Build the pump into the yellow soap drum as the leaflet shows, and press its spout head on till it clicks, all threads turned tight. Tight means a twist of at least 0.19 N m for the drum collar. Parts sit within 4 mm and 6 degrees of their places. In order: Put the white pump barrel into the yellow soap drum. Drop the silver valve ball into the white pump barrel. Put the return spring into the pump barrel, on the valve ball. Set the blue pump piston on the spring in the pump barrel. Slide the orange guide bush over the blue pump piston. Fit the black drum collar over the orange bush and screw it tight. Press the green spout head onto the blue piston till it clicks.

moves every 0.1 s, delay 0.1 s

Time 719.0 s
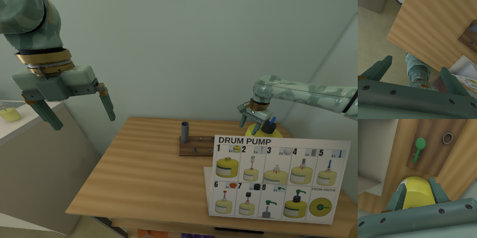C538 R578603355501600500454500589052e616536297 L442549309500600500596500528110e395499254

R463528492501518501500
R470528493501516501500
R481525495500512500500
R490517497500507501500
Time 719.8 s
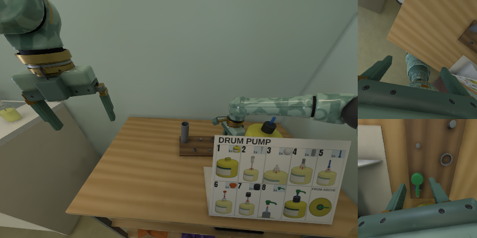C538 R562618352500600500481500598052e609538304 L442549309500600500596500528110e395499254

R501510500
R501521500
R500524500
R500520500
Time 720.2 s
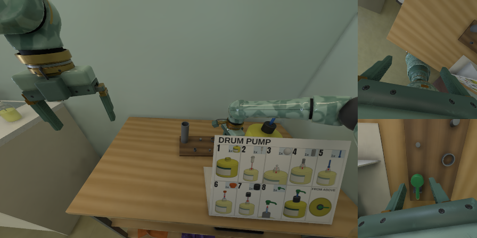C538 R562624352500600500481500598052e608541305 L442549309500600500596500528110e395499254

R500511499
hold
hold
R500500499500501500470
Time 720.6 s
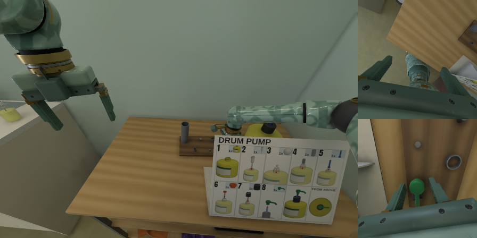C538 R562629352500600500481499598052e607542305 L442549309500600500596500528110e395499254

R500500500
hold
hold
R500497499
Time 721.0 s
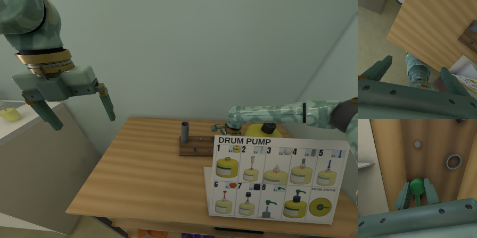C538 R562629352500600500482500598030e607542305 L442549309500600500596500528110e395499254

R501485500
R504471500500500500490
R510460502
R516454503
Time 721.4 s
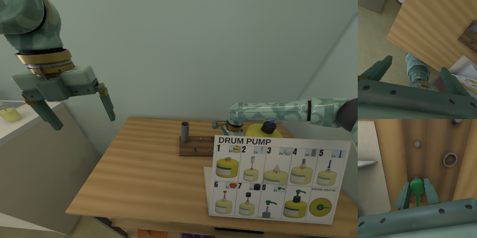C538 R563620352500600501482499598030e611539302 L442549309500600500596500528110e395499254

R520452504
R522452505500501499500e511484487
R524454505
R525455505
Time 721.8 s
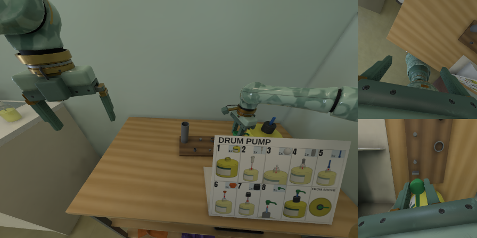C538 R572600354500600501483499598030e616533296 L442549309500600500596500528110e395499254

R525456505
R525458505
R520466504500501500500
R514475503
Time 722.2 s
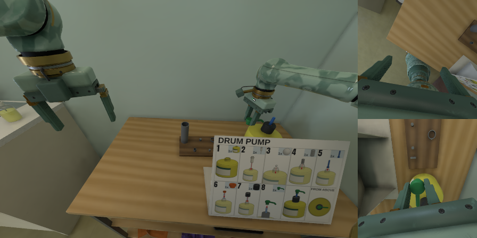C538 R583582356500600501483499599030e618530293 L442549309500600500596500528110e395499254

R508487501
hold
hold
hold
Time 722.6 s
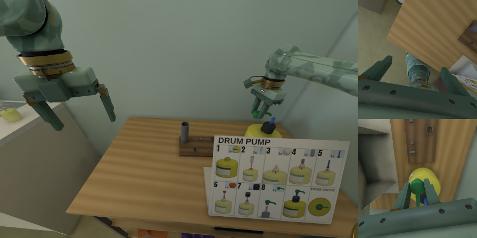C538 R586578356500600501484499599030e619529292 L442549309500600500596500528110e395499254

hold
R514499503
R529498506500501500500
R540498508
R544499509500501499500
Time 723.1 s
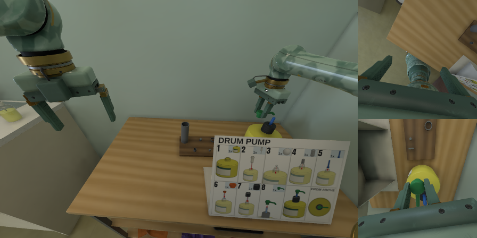C538 R594577358499600501484499599030e620530291 L442549309500600500596500528110e395499254

R545500509500502499500
R542502508
R534503507
R524503505
